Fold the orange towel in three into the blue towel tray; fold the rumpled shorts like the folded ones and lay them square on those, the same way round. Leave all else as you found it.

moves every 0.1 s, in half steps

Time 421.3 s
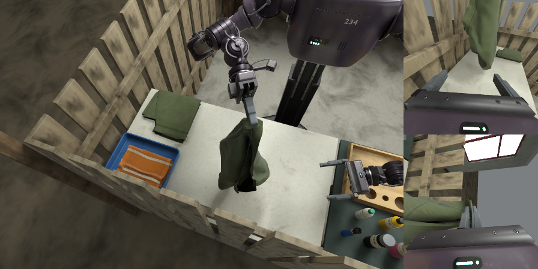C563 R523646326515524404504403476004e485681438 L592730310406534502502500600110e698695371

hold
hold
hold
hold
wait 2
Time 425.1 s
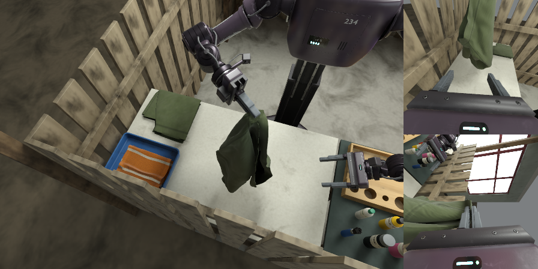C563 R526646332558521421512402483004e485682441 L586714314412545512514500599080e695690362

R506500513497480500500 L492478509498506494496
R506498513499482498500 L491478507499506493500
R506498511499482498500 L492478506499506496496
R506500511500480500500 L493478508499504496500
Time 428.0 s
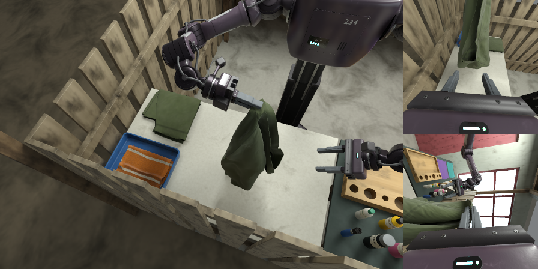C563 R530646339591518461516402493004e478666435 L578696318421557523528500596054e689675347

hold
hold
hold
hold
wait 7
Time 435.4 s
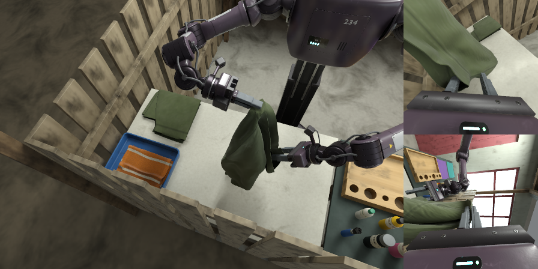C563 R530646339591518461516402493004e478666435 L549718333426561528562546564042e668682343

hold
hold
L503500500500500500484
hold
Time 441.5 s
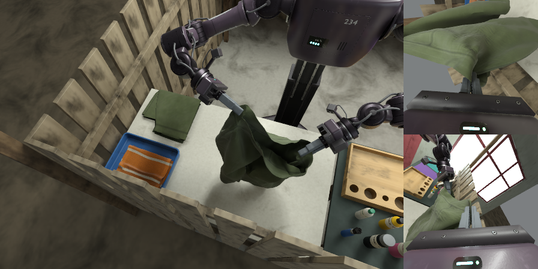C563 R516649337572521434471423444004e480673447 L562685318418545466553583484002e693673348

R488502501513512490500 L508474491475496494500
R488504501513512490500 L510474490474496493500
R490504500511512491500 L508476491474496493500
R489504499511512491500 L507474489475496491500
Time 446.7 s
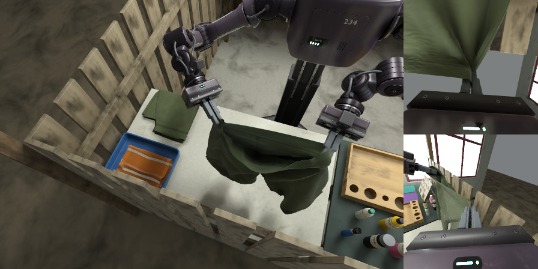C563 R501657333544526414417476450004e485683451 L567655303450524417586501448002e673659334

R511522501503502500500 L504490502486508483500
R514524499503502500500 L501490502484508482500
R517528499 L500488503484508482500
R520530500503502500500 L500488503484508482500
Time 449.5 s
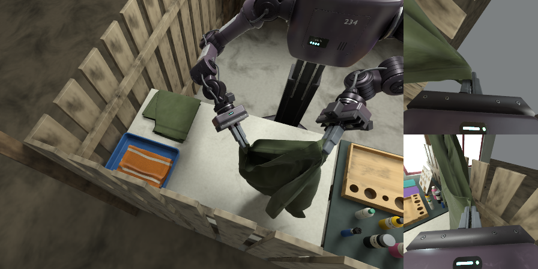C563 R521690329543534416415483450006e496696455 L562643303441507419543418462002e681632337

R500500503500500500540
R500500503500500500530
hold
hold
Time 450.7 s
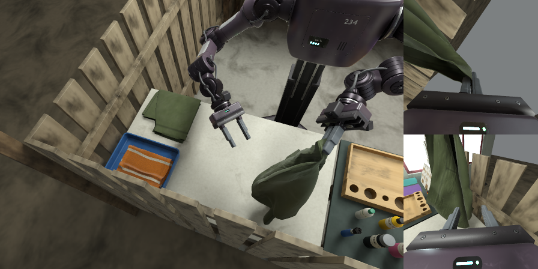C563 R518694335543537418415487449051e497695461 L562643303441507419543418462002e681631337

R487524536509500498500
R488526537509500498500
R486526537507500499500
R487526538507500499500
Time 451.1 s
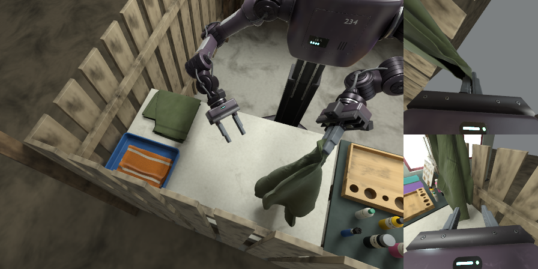C563 R515700343544541420415491449051e498694467 L562643303441507419543418462002e681631337

R487526538509500498500
R486526537509500498500
R487526536509500498500
R489524534506500498500
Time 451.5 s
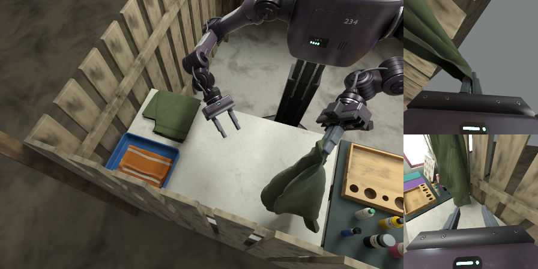C563 R511705351544546423414496449051e500693473 L562643303441507419543418462002e681631337

R489522531506500498500
R489520529507500499500
R490516526506500501500
R492514522504500499500
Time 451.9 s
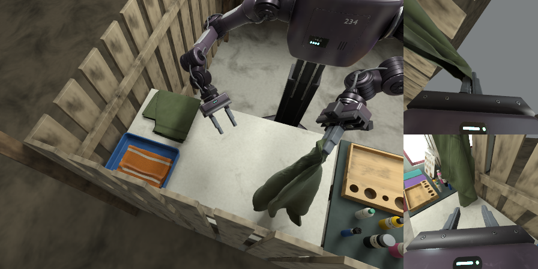C563 R508710357544549425414499448051e501692477 L562643303441507419543418462002e681631337

R498510514
hold
hold
hold
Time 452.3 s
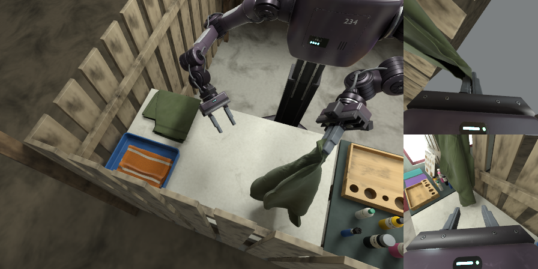C563 R508711358545550426414500448051e502692478 L562643303441507419543418462002e681631337

hold
hold
R501498502
hold
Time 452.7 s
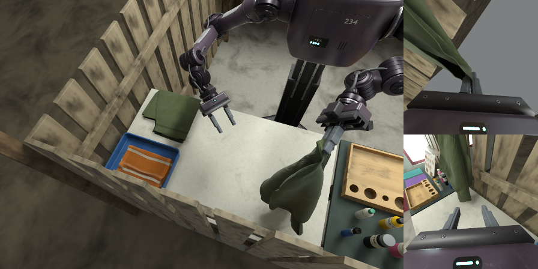C563 R508711358545550426414500448051e502692478 L562643303441507419543418462002e681631337

R501500502
hold
hold
hold
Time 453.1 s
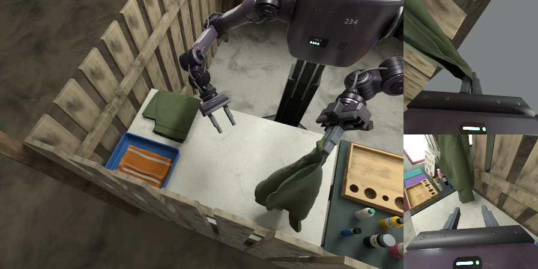C563 R508711358545550426414500448051e502692478 L562643303441507419543418462002e681631337

hold
hold
hold
hold
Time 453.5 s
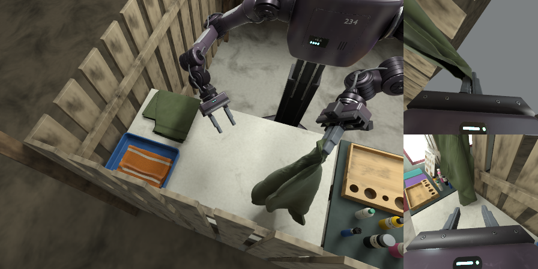C563 R508711358545550426414500448051e502692478 L562643303441507419543418462002e681631337

hold
hold
hold
hold
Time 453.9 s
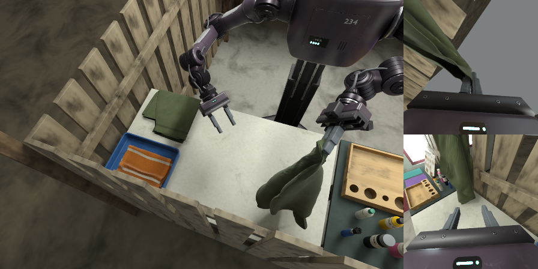C563 R508711358545550426414500448051e502692478 L562643303441507419543418462002e681631337

hold
hold
hold
hold
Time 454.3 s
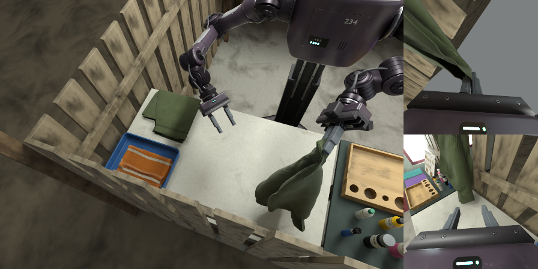C563 R508711358545550426414500448051e502692478 L562643303441507419543418462002e681631337

hold
hold
hold
hold
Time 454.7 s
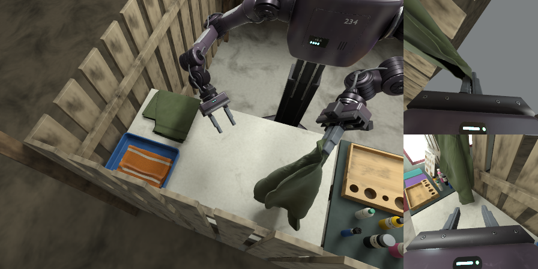C563 R508711358545550426414500448051e502692478 L562643303441507419543418462002e681631337

hold
hold
hold
hold
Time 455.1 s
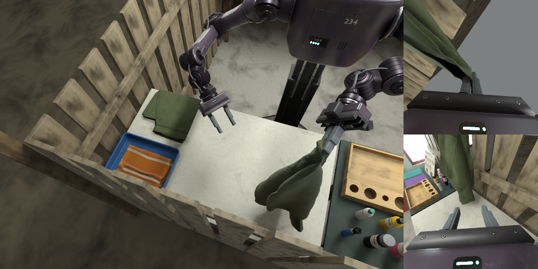C563 R508711358545550426414500448051e502692478 L562643303441507419543418462002e681631337

hold
hold
hold
hold
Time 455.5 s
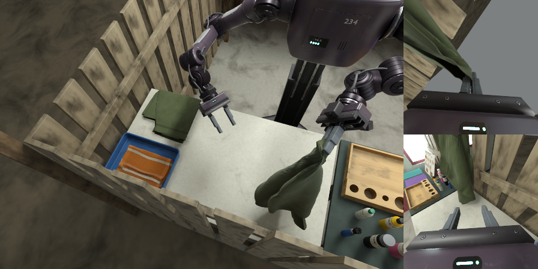C563 R508711358545550426414500448051e502692478 L562643303441507419543418462002e681631337

hold
hold
hold
hold
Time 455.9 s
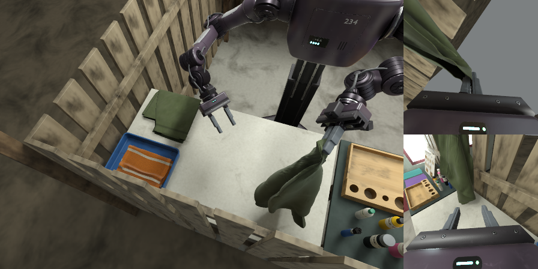C563 R508711358545550426414500448051e502692478 L562643303441507419543418462002e681631337

hold
hold
hold
hold
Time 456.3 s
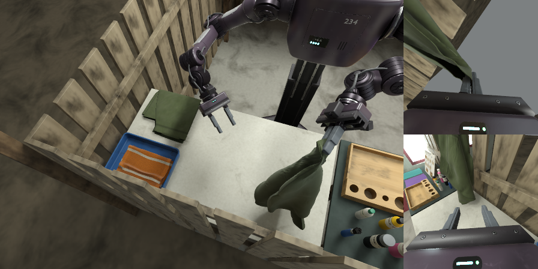C563 R508711358545550426414500448051e502692478 L562643303441507419543418462002e681631337

hold
hold
hold
hold
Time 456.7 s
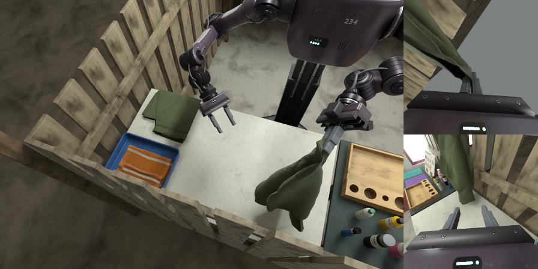C563 R508711358545550426414500448051e502692478 L562643303441507419543418462002e681631337

hold
hold
hold
hold
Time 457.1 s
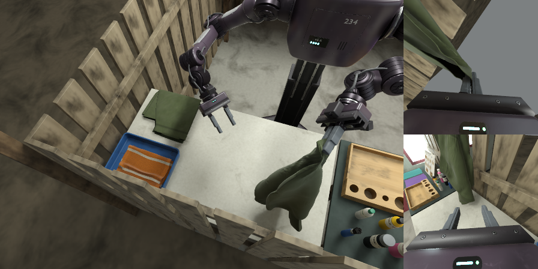C563 R508711358545550426414500448051e502692478 L562643303441507419543418462002e681631337

hold
hold
hold
hold
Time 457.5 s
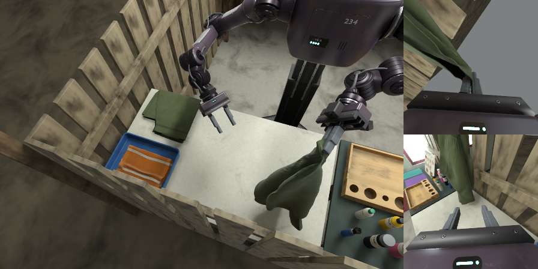C563 R508711358545550426414500448051e502692478 L562643303441507419543418462002e681631337

hold
hold
hold
hold
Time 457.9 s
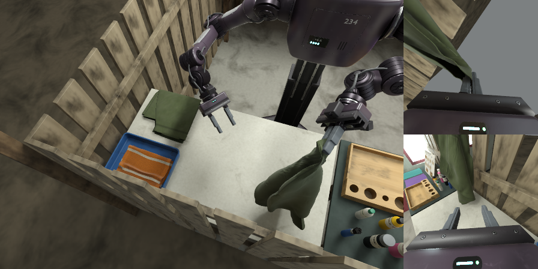C563 R508711358545550426414500448051e502692478 L562643303441507419543418462002e681631337

hold
hold
hold
hold
hold
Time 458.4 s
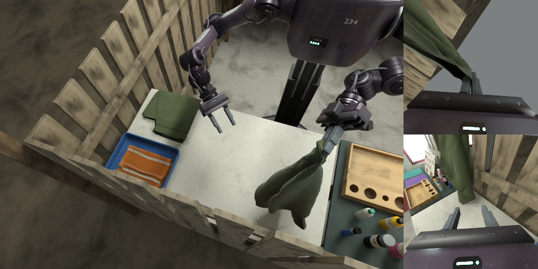C563 R508711358545550426414500448051e502692478 L562643303441507419543418462002e681631337

R506500501502506496500 L500498503504500505500
R510498500507510492500 L497498502509500511500
R514498499509514488500 L497498502511500514500
R517498499507514487500 L497500502511498514500
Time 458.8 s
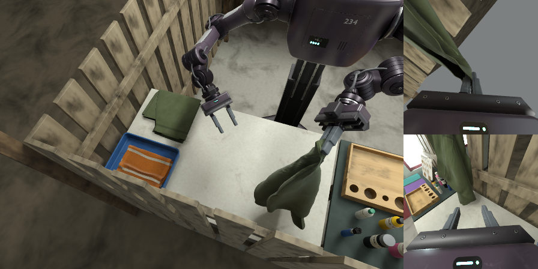C563 R510711358542550424411508456051e503693478 L561643303441508420549425456002e681633336

R517500499509516485500 L497500502512498516500
R516500500509518485500 L495498504512500519500
R517500499509520483500 L494496505513500520500
R520498500511520481500 L495498504516498520500
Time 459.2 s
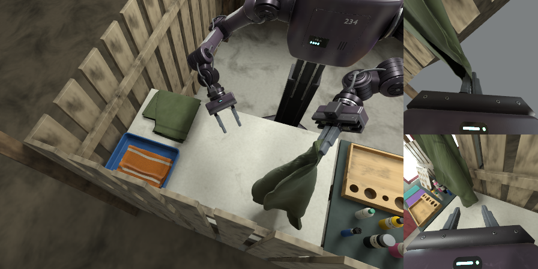C563 R513711357537551422407523470051e507696479 L559643303441508420559437450002e679636335

R522498498511520481500 L494500502517498522500
R522498498511522481500 L492500503517498522500
R522498498510522480500 L492498503517498522500
R523500497508524478500 L492498503519498524500
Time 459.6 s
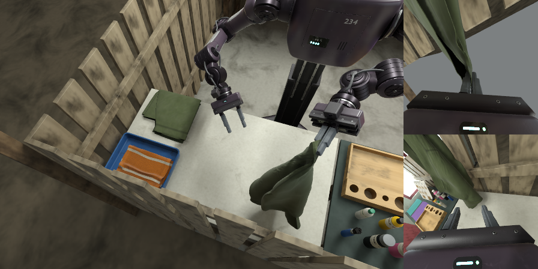C563 R518710356532552421408538488051e511699479 L557643303440510420569455443002e677641334

R523500497510524477500 L492498503520498525500
R523498497510524477500 L492498503520498525500
R523498497510524477500 L492498503520498522500
R524498499510526477500 L492498503520498522500
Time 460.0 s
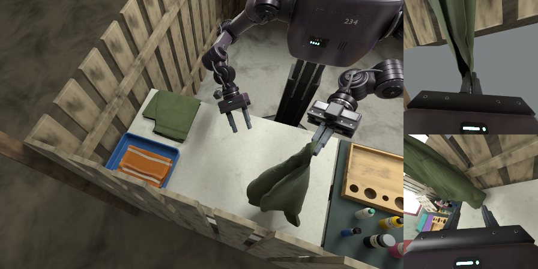C563 R522710355526553419417554509051e515702478 L555643303440512421576477439002e674646333

R522498498507526477500 L492498503520498525500e490516497
R523498497507526477500 L492500503520496525500e488516497
R524498499507524477500 L492498503520496525500e486520498
R523498497507524477500 L491498502521498524500e487522500
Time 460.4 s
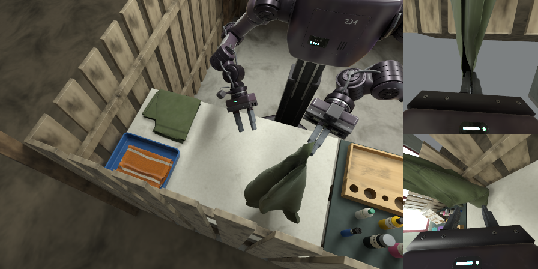C563 R527710354520553418431567527051e520705478 L553643303439513422579502439002e671650333

R523500497507524477500 L491500502520498522500
R522498498505524478497 L492500503519496524500
R522498498505524478500 L494498505519496524500
R522500498505524478500 L494498505517498522500
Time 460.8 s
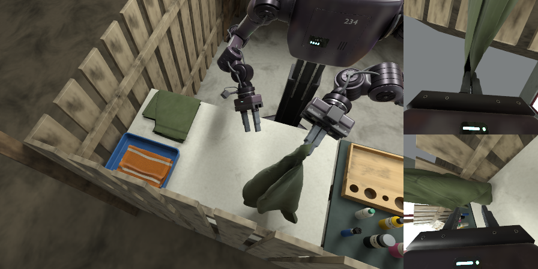C563 R532709353514554417451576542051e526708477 L551643303439515422578524443002e668656333

R519498498504522479500 L492500503518498519500
R520500500504522479500 L492498503518496519500
R519500498502520480500 L492498503515496519500
R517498499502518483500 L495498504514498517500
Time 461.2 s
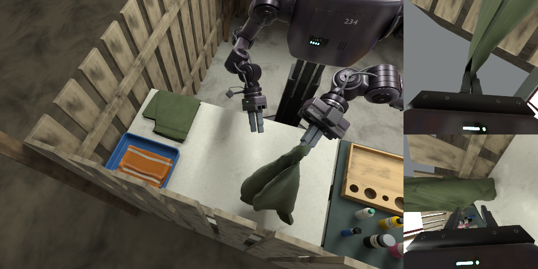C563 R535709352509555417470581550048e533710476 L549644303438516423575542449002e665660333

R516498500503518485500 L497498502514498517500
R516500500503516485500 L495500504514498514500
R514500499502514486500e557514491 L495498504513498513500
R510500500501512489500e577516485 L497498502510498513500
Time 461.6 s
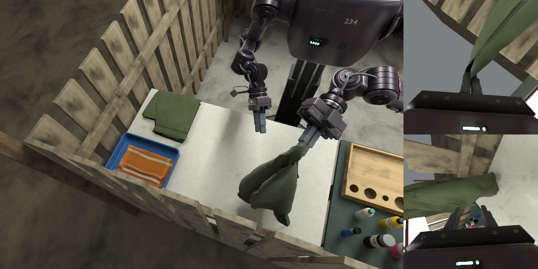C563 R538709352505556417486583555048e541713475 L547644303438517424571555455002e662664334

R508500501e551510488
hold
R500500503500500500500
hold
